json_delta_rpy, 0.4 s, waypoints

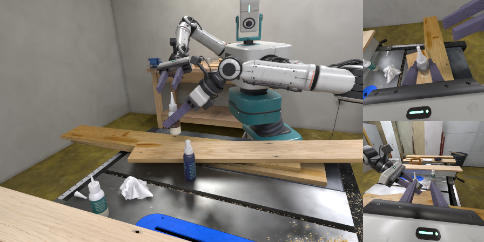R 460 255 235, 31 90 -30, 91 -37 -18, 45. L 463 339 142, 68 -33 -65, -43 -90 1, 35. Camera 491 1056 424, -8 -93 -37, -99 12 -8

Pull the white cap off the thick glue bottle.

{"right": {"position": {"x": 3.9, "y": 12.1, "z": 2.1}, "rotation": {"roll": 0.1, "pitch": 0.0, "yaw": 0.0}}, "left": {"position": {"x": 25.6, "y": -25.0, "z": -0.7}, "rotation": {"roll": 0.2, "pitch": -0.4, "yaw": -4.4}, "grip": 0.00}}
